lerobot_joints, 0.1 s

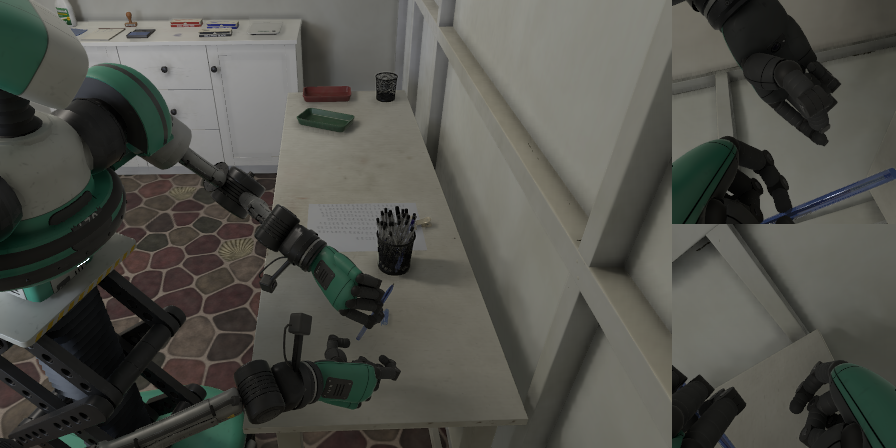R joints 50 31 -55 90 65 -31 69, 583 47 876, -6 91 -40, 98 -2 -20, 32, tips 16 15 108, 16 80 109, 6 44 74, -10 40 65, -21 39 59. L joints 35 30 -40 115 0 -56 -27, 600 100 928, 79 38 -48, -47 88 -7, 0, tips 18 -36 106, 21 -53 108, 6 -45 63, -10 -43 55, -22 -42 50. Torso joints 227. Camera 724 -475 1522, -27 76 -59, 94 33 -1
{"right_j1.pos": 50.1, "right_j2.pos": 30.7, "right_j3.pos": -54.8, "right_j4.pos": 89.7, "right_j5.pos": 64.5, "right_j6.pos": -31.2, "right_j7.pos": 68.7, "right_grip.pos": 33, "right_thumb_x.pos": 15.7, "right_thumb_y.pos": 14.7, "right_thumb_z.pos": 108.3, "right_index_x.pos": 15.8, "right_index_y.pos": 79.7, "right_index_z.pos": 109.1, "right_middle_x.pos": 6.4, "right_middle_y.pos": 43.6, "right_middle_z.pos": 74.1, "right_ring_x.pos": -9.5, "right_ring_y.pos": 39.8, "right_ring_z.pos": 65.1, "right_little_x.pos": -21.1, "right_little_y.pos": 38.9, "right_little_z.pos": 59.3, "left_j1.pos": 35.4, "left_j2.pos": 29.7, "left_j3.pos": -39.6, "left_j4.pos": 115.3, "left_j5.pos": 0.5, "left_j6.pos": -56.2, "left_j7.pos": -27.0, "left_grip.pos": 0, "left_thumb_x.pos": 17.6, "left_thumb_y.pos": -36.3, "left_thumb_z.pos": 105.8, "left_index_x.pos": 21.3, "left_index_y.pos": -53.4, "left_index_z.pos": 107.9, "left_middle_x.pos": 6.5, "left_middle_y.pos": -44.6, "left_middle_z.pos": 62.9, "left_ring_x.pos": -9.9, "left_ring_y.pos": -43.4, "left_ring_z.pos": 55.5, "left_little_x.pos": -21.8, "left_little_y.pos": -41.8, "left_little_z.pos": 50.4, "t1.pos": 226.7}

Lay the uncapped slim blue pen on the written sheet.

{"right_j1.pos": 51.0, "right_j2.pos": 36.6, "right_j3.pos": -54.2, "right_j4.pos": 92.4, "right_j5.pos": 72.0, "right_j6.pos": -31.5, "right_j7.pos": 64.6, "right_grip.pos": 34, "right_thumb_x.pos": 15.6, "right_thumb_y.pos": 14.7, "right_thumb_z.pos": 108.2, "right_index_x.pos": 15.7, "right_index_y.pos": 79.8, "right_index_z.pos": 109.2, "right_middle_x.pos": 6.4, "right_middle_y.pos": 44.0, "right_middle_z.pos": 74.2, "right_ring_x.pos": -9.5, "right_ring_y.pos": 40.6, "right_ring_z.pos": 65.8, "right_little_x.pos": -20.8, "right_little_y.pos": 38.9, "right_little_z.pos": 59.3, "left_j1.pos": 31.0, "left_j2.pos": 34.8, "left_j3.pos": -34.8, "left_j4.pos": 120.3, "left_j5.pos": 4.1, "left_j6.pos": -57.3, "left_j7.pos": -24.1, "left_grip.pos": 1, "left_thumb_x.pos": 18.7, "left_thumb_y.pos": -44.6, "left_thumb_z.pos": 101.3, "left_index_x.pos": 20.9, "left_index_y.pos": -45.8, "left_index_z.pos": 103.6, "left_middle_x.pos": 6.5, "left_middle_y.pos": -44.6, "left_middle_z.pos": 62.9, "left_ring_x.pos": -10.0, "left_ring_y.pos": -43.7, "left_ring_z.pos": 55.3, "left_little_x.pos": -21.1, "left_little_y.pos": -40.9, "left_little_z.pos": 50.9, "t1.pos": 226.6}
